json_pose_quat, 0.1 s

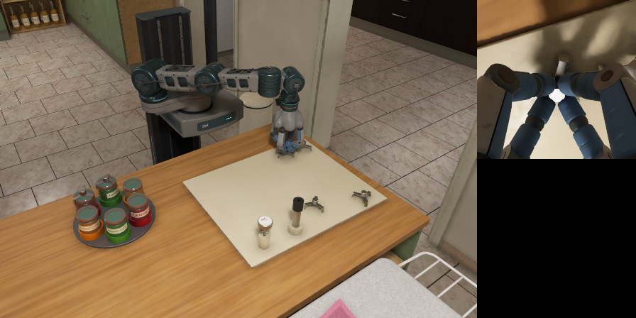R 494 136 48, 0 1 -100, 89 45 0, 12, tips 0 -15 156, 16 0 156, 0 16 156, -15 0 157. Base. Camera 1382 -676 847, -67 46 -58, 56 83 0
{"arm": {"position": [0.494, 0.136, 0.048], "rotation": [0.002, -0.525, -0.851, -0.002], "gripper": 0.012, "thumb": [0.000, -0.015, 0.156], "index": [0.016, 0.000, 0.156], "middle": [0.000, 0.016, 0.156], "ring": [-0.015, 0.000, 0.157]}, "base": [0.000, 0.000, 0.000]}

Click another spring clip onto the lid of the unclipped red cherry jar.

{"arm": {"gripper": 0.000, "thumb": [0.000, 0.003, 0.146], "index": [-0.013, 0.000, 0.138], "middle": [0.000, -0.013, 0.138], "ring": [0.014, 0.000, 0.137]}}
